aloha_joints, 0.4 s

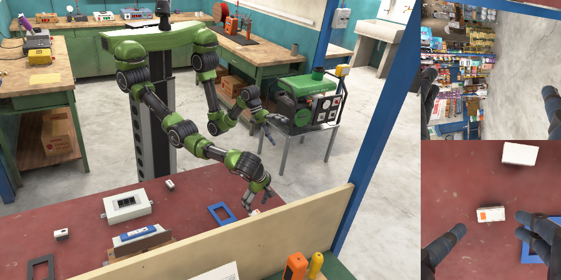R joints -3 63 39 39 -91 107, 789 -119 80, 0 0 -100, -17 -99 0, 60, tips 0 -39 146, 12 38 146, -12 38 146. L joints 0 15 135 0 -115 0, 621 221 211, 97 0 -26, -26 0 -97, 126, tips 0 75 145, 12 -74 147, -12 -74 147. Torso joints 530. Base. Camera 1279 -858 921, -61 59 -54, 67 74 4
[-0.002, 0.269, 2.351, -0.005, -2.006, -0.001, 1.00, 0.000, 0.075, 0.145, 0.012, -0.074, 0.147, -0.012, -0.074, 0.147, -0.045, 1.091, 0.687, 0.681, -1.588, 1.862, 0.48, 0.000, -0.039, 0.146, 0.012, 0.038, 0.146, -0.012, 0.038, 0.146, 0.530, 0.000, 0.000, 0.000]

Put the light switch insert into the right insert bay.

[-0.002, 0.269, 2.351, -0.005, -2.007, -0.001, 1.00, 0.000, 0.075, 0.145, 0.012, -0.074, 0.147, -0.012, -0.074, 0.147, -0.046, 1.118, 0.534, 0.679, -1.496, 1.788, 0.44, 0.000, -0.036, 0.145, 0.012, 0.035, 0.146, -0.012, 0.035, 0.146, 0.530, 0.000, 0.000, 0.000]
